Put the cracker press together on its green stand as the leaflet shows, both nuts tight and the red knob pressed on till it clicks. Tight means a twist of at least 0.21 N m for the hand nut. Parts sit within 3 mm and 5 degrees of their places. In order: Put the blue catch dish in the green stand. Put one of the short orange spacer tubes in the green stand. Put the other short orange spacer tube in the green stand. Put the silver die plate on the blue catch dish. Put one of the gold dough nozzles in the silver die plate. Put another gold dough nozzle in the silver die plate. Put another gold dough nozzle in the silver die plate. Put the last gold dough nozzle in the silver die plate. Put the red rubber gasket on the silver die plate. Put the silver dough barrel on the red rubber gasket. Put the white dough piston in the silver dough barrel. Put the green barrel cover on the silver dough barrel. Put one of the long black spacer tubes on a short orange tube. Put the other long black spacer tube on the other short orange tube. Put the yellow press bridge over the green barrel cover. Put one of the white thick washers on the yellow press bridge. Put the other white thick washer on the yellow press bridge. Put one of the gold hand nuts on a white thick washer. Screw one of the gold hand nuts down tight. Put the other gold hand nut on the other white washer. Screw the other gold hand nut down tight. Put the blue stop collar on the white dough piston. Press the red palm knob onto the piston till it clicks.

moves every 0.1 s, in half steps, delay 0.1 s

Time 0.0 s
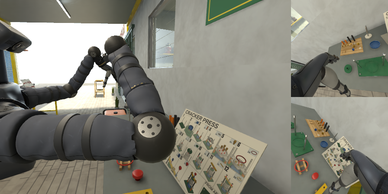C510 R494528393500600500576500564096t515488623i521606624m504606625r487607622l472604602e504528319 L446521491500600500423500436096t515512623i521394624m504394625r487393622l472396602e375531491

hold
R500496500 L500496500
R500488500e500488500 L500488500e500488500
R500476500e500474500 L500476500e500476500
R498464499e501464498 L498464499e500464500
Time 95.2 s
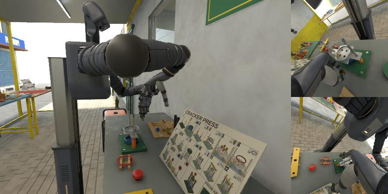C510 R508531408500600500409500542096t515488623i524604625m506606625r490540566l479539559e491490336 L492575499502600498541501591005t515468624i516441625m506455563r490458556l478458551e447543571

L426500432498510500500
L434508439498508500500
L445516450500508500500
L465524468t502488497i501510497r500499500
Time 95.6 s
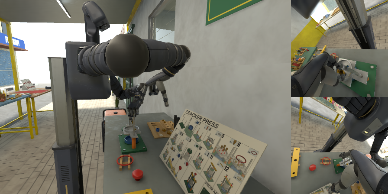C510 R508531408500600500409500542096t515488623i524604625m506606625r490540566l479539559e491490336 L478575486502600497547501588005t515468624i516441625m506455563r490458556l478458551e445549566

L483526486498502500500
L494518495
hold
L500500500
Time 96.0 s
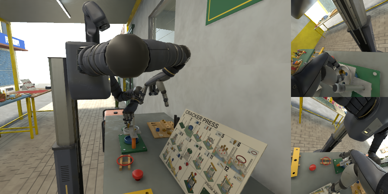C510 R508531408500600500409500542096t515488623i524604625m506606625r490540566l479539559e491490336 L472580480502600497549502587005t515467624i516440625m506455563r490457556l478458550e443551564

hold
hold
hold
hold
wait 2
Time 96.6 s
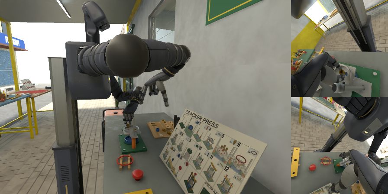C510 R508531408500600500409500542096t515488623i524604625m506606625r490540566l479539559e491490336 L472581480502600497549502587005t515467624i516440625m506455563r490457556l478458550e443551564

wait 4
L500504502
L502508502500500502500
L502512502
L500514500
hold
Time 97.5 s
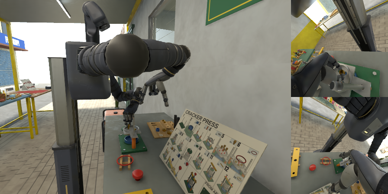C510 R508531408500600500409500542096t515488623i524604625m506606625r490540566l479539559e491490336 L472582480501600496549502587005t515467624i516440625m506455563r490457556l478458550e442551564

hold
hold
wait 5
Lt500489497i502512497
hold
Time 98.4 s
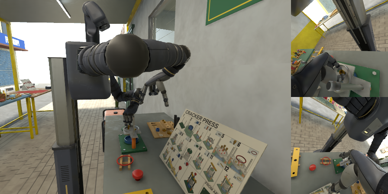C510 R508531408500600500409500542096t515488623i524604625m506606625r490540566l479539559e491490336 L472583480501600497549502587005t515467624i516440625m506455563r490457556l478458550e442552564

hold
hold
hold
L500506500
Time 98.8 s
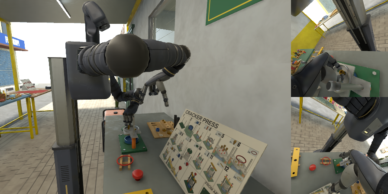C510 R508531408500600500409500542096t515488623i524604625m506606625r490540566l479539559e491490336 L472583480501600497549502587005t514468624i516440626m506455562r490457556l478458550e442552564

L500512500
L500514500
L500516500t501492497i501509497
L500512500t500497499i500503499
